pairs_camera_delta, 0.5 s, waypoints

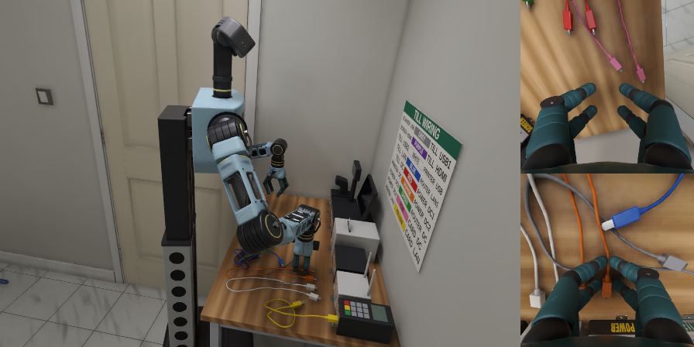R 145 342 1162, -6 91 42, 17 -40 90, 0, tips 19 -6 133, 19 10 133, -19 14 131, -19 -15 131. L 69 85 1507, -6 91 42, -88 -24 40, 30, tips 18 23 131, 19 -23 131, -19 -23 131, -19 23 131. Base. Camera 798, 6 -91 -41

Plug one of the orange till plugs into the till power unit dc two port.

R: position x=+1 y=-13 z=-6 grip=+1 thumb thumb_x=-1 thumb_y=+32 thumb_z=-23 index index_x=+0 index_y=-44 index_z=-36 middle middle_x=+0 middle_y=-43 middle_z=-31 ring ring_x=+0 ring_y=+43 ring_z=-30 | L: position x=+1 y=-1 z=+0 grip=-1 thumb thumb_x=+0 thumb_y=+0 thumb_z=+1 index index_x=+0 index_y=+0 index_z=+0 middle middle_x=+0 middle_y=-1 middle_z=-1 ring ring_x=+0 ring_y=+1 ring_z=-1 | base forward=+1 left=+0 turn_left=+0.0
